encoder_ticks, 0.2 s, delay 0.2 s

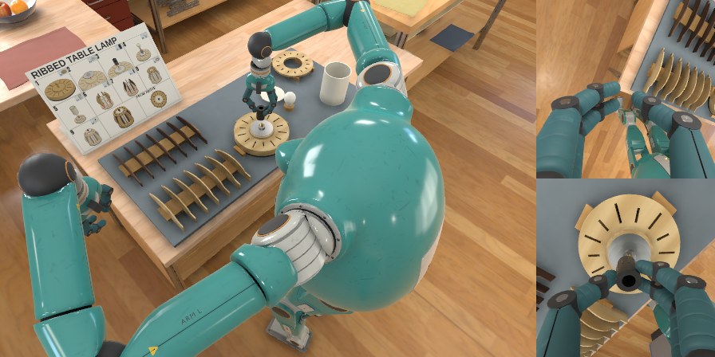R joints 78 78 -69 121 90 -82 -144, 390 -259 147, 0 1 -100, -91 -41 0, 18, tips 0 -17 145, 12 19 146, -12 18 147. L joints 53 87 -17 112 -80 93 -42, 428 335 296, 21 -19 -96, 10 -97 22, 12, tips 0 15 146, 12 -14 147, -12 -14 147. Torso joints 474. Base. Camera -58 484 953, 28 -51 -81, -86 -51 2
2933,2939,1268,3427,3077,1116,412,18,0,-17,145,12,19,146,-12,18,147,2649,3034,1851,3327,1143,3109,1575,12,0,15,146,12,-14,147,-12,-14,147,474,0,0,2048

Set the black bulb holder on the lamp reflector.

2914,2931,1257,3439,3049,1128,374,3,0,-5,140,12,9,143,-12,8,144,2649,3035,1851,3327,1143,3109,1576,12,0,15,145,12,-14,147,-12,-14,147,474,0,0,2048
